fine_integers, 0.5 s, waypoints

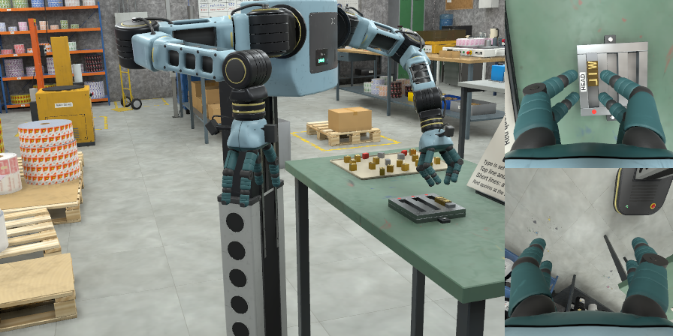R 152 -483 1070, 0 0 -100, 0 100 0, 112, tips 19 -66 131, 19 66 131, -19 66 131, -19 -66 131. L 393 139 943, 27 -33 -91, -77 -63 0, 29, tips 19 23 131, 19 -23 131, -19 -22 131, -19 22 131. Base. Camera 627 -1361 1369, -46 85 -25, 88 46 -4
15161,-48254,106991,-4,-31388,-19,11170,1858,-6592,13113,1857,6576,13119,-1857,6574,13120,-1857,-6577,13119,39286,13909,94272,26193,-12447,5833,2889,1856,2252,13088,1857,-2257,13098,-1857,-2216,13085,-1857,2239,13091,0,0,0

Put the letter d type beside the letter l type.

15042,-48088,107094,-3,-31405,17,11170,1858,-6583,13116,1857,6567,13123,-1857,6567,13122,-1857,-6567,13122,31893,34015,95873,23250,-16350,5108,2898,1856,2255,13084,1857,-2268,13093,-1857,-2254,13094,-1857,2274,13099,-8,-11,0
